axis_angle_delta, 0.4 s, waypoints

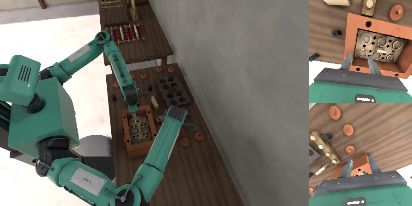R 616 -294 975, 0 0 -100, -49 -87 0, 50. L 476 -46 916, -1 -1 -100, -15 -99 1, 50. Base. Camera 393 -575 1788, 22 52 -83, 92 -39 0

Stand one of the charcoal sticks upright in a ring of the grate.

right position: 10.2 7.0 -7.7; rotation: 0.00 -0.02 -1.00 26.4
left position: -0.1 15.6 -0.9; rotation: 0.08 0.06 1.00 1.9
base: 0.0 0.0 0.0
